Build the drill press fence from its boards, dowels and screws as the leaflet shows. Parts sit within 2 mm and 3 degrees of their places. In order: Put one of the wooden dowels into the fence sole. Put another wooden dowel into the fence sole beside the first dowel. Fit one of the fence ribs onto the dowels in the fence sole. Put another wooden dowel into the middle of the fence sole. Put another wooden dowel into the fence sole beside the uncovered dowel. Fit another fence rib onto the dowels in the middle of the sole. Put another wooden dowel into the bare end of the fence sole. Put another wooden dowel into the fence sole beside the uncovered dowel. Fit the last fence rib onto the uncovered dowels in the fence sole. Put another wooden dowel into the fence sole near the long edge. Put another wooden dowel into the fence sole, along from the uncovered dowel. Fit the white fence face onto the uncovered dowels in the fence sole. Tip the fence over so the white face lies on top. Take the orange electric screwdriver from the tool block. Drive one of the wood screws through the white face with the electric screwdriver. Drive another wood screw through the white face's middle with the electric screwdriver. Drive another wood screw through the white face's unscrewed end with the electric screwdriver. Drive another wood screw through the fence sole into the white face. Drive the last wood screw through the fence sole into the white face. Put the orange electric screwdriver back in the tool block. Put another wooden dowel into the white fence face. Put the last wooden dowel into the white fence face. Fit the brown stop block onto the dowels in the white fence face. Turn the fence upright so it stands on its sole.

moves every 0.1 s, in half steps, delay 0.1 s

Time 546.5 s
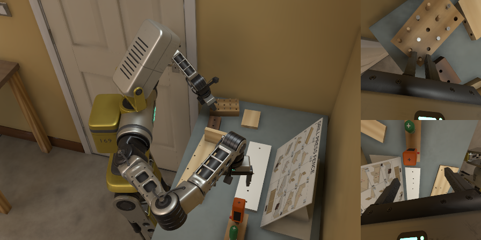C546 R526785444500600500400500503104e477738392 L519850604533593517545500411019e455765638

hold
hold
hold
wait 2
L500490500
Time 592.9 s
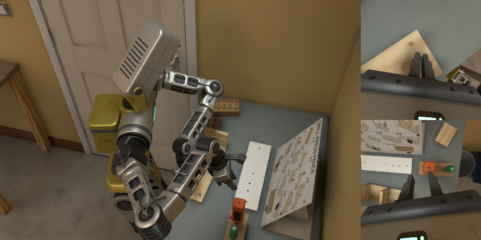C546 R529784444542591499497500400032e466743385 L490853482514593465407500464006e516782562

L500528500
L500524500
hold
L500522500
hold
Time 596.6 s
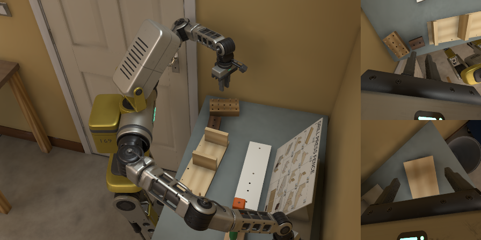C546 R578847398525594477432500427105e498767406 L529785569500600499427499432022e486745625

hold
hold
hold
hold
R511524495
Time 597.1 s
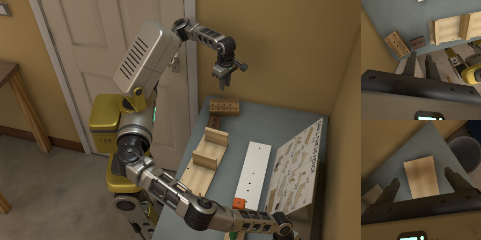C546 R578847398525594477432500427105e498767406 L529785569500600500427500432022e486745625

R520546489
R517552490
R511540491
R507528493
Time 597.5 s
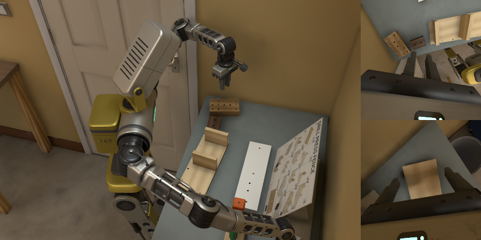C546 R581856397525594477432500427105e502775413 L529785569500600500427500432022e486745625

R506518495
R504510498
hold
hold
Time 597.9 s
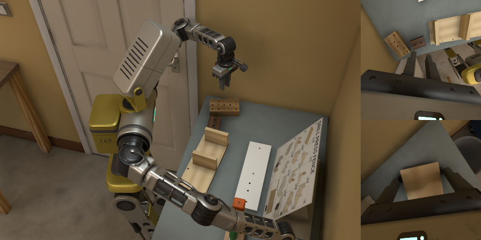C546 R582859396525594477432500427105e503778416 L529785569500600500427500432022e486745625

R500500500500500500460
R498500499500500500460
R500500500500500500460
R500500500500500500490
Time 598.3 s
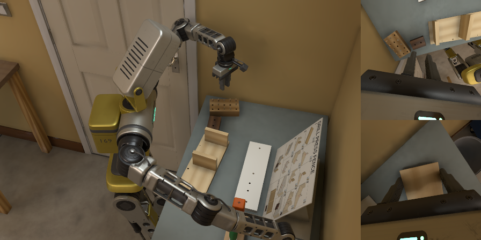C546 R582859396525594477432500426081e503778416 L529785569500600500427500432022e486745625

R500500500500500500490
R500500500500500500490
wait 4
R500488500 L500496483497494500500
R500474500 L499490463495488504500
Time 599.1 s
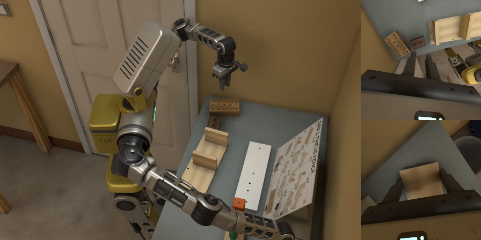C546 R582859396525594477432500427082e503778416 L529785569500600500427500432022e486745625

R501454498 L498482440491480506500
R500442500 L497476424489476509500
R500438500 L497474417488474511500
R498438499 L498474416489474512522
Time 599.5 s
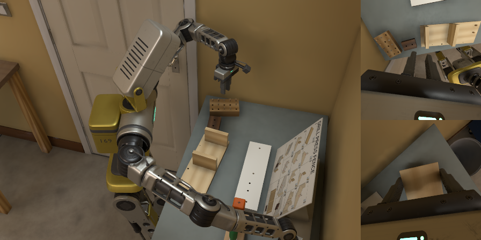C546 R582851396525594477432500426082e501772411 L529781558496600494437493423022e492743619

R500422500 L498474416488472514500e535474454
R499402502 L495474416490472515500
R497396500502506504500 L495476416491472516500
R496402499505514511500 L495480416490474518500
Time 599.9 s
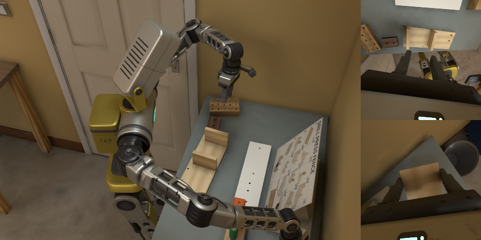C546 R582834396525594477432500426082e499762406 L528776539488598484455481413044e500738609

R494414501507522517500 L494486415492474519500
R487424505508528520500 L490496417493474520500
R467434509508530520500 L483518427492472521500
R449444513510530521500 L480540442494474523500
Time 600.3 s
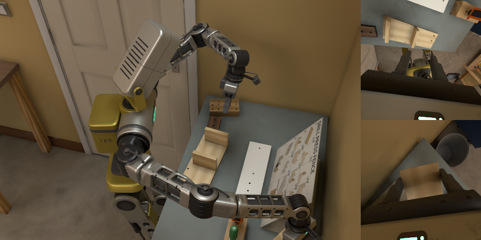C546 R580815396512597478422496437082e502755411 L527773521479595476477471407044e507736597

R435456516508532523500 L479544463496480519500
R429466518508532523500 L483536479496484512500
R423476519508530523500 L491522491498492506500
R420482520510530521500e471484468
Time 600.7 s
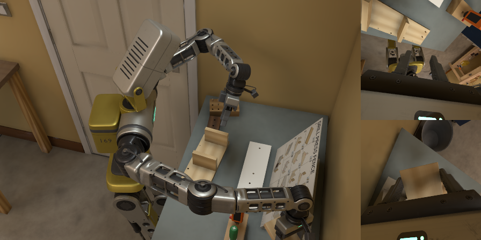C546 R568805399492598484411486456082e500749409 L523781512470590469496466406044e510740594

R420486520510530521500e467486467 L500500500500500500500
R419490522510532521500e470492467
R418494523508532523500
R418496523510530524500
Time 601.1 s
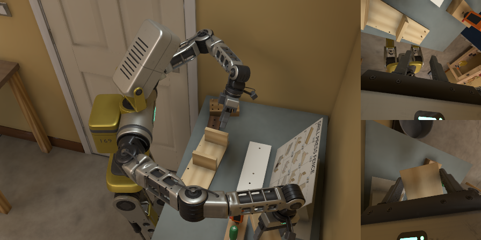C546 R549801404473596495406473478082e491747400 L523781512470590468497466406044e510741594

R419498522511530522500
R421498523510532521500
R420498527510532521500
R424498532510530521500
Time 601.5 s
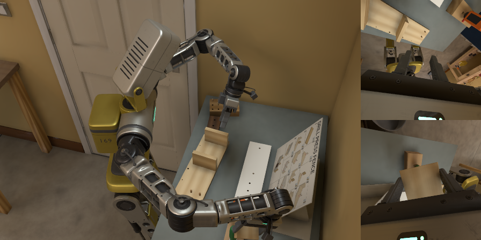C546 R532801409459591509409459497082e482748392 L523781512470590468497466406044e510741595

R426498536511530522500
R428498540511532522500
R431498547508532523500
R436498553508532523500
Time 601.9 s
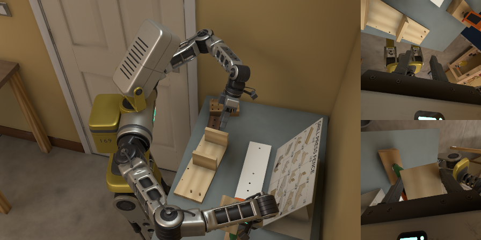C546 R518800415450583523416447511082e475751388 L523781512470590468497466406044e510741595

R442498559511530522500
R448498564511530522500
R456498570510532521500
R465496575510532521500e479502492
